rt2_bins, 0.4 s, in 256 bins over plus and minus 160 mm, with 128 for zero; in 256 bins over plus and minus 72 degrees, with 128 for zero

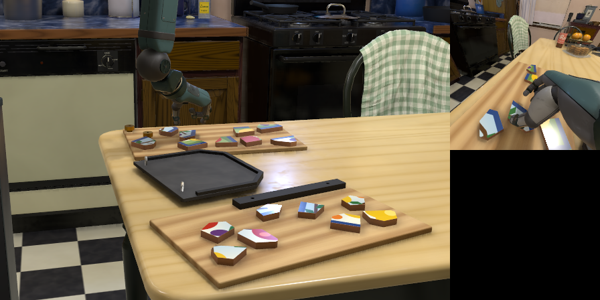R 337 400 804, -14 52 -84, 96 27 0, 34, tips 15 13 124, 15 80 125, 6 44 74. Base. Camera 409 -1138 1198, 1 96 -29, 100 0 2

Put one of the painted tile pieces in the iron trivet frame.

0 124 122 122 127 128 128 165 128 128 128 128 128 128 128 128 128 128 128 128
